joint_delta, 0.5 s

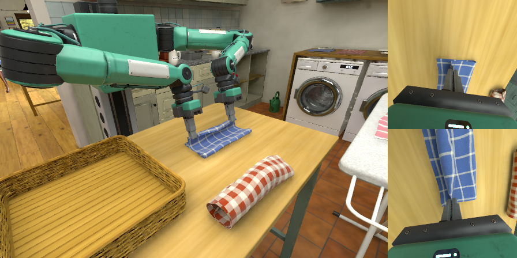R joints 90 15 -105 108 -113 79 9, 527 24 44, 31 -2 -95, 95 -2 31, 2. L joints 84 54 -99 121 63 -73 -20, 537 232 44, 30 -1 -95, 95 -3 30, 2. Torso joints 581. Base. Camera 985 -371 380, -67 59 -46, 67 74 -3

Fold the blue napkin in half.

R488498489504483495513498 L494501481505480514513499 B500500500
